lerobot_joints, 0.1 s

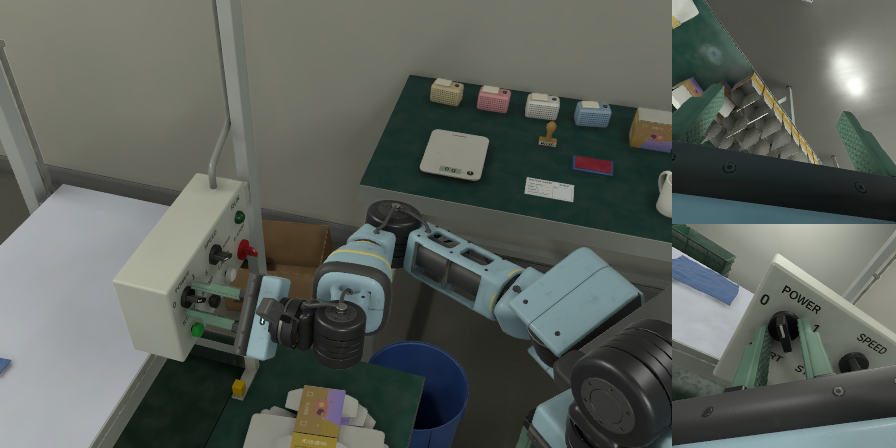R joints 82 77 -52 128 3 -95 -149, 497 -510 1258, 70 -71 -1, -50 -50 71, 28. L joints 159 10 -87 87 -40 102 -96, 300 -9 1352, 0 0 -100, 0 100 0, 110. Torso joints 472. Camera 619 135 1949, -35 -67 -66, -88 47 0
{"right_j1.pos": 81.7, "right_j2.pos": 76.8, "right_j3.pos": -51.5, "right_j4.pos": 128.3, "right_j5.pos": 2.7, "right_j6.pos": -95.3, "right_j7.pos": -148.8, "right_grip.pos": 25, "left_j1.pos": 158.7, "left_j2.pos": 10.4, "left_j3.pos": -87.1, "left_j4.pos": 86.7, "left_j5.pos": -39.6, "left_j6.pos": 102.4, "left_j7.pos": -96.4, "left_grip.pos": 100, "t1.pos": 472.0}

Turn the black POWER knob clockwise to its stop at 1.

{"right_j1.pos": 81.6, "right_j2.pos": 76.9, "right_j3.pos": -51.6, "right_j4.pos": 127.8, "right_j5.pos": 2.7, "right_j6.pos": -94.6, "right_j7.pos": -148.8, "right_grip.pos": 25, "left_j1.pos": 158.6, "left_j2.pos": 10.2, "left_j3.pos": -87.1, "left_j4.pos": 86.5, "left_j5.pos": -39.7, "left_j6.pos": 102.4, "left_j7.pos": -96.5, "left_grip.pos": 100, "t1.pos": 472.0}
